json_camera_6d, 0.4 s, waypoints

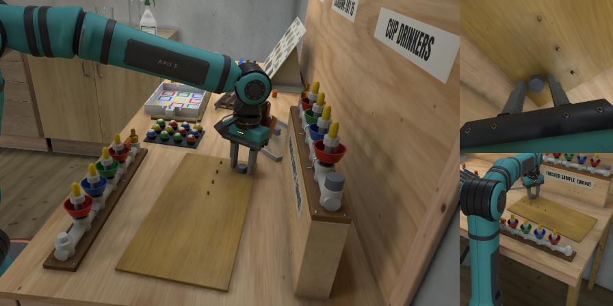R 32 34 918, -7 87 48, -82 -32 47, 41. Camera 496, 6 -87 -48
{"arm": {"position": [0.032, 0.034, 0.918], "rotation": [-0.563, 0.366, -0.740, -0.823, -0.323, 0.467], "gripper": 0.041}}

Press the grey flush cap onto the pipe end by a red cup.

{"arm": {"position": [0.032, 0.034, 0.919], "rotation": [-0.564, 0.373, -0.737, -0.824, -0.316, 0.471], "gripper": 0.001}}
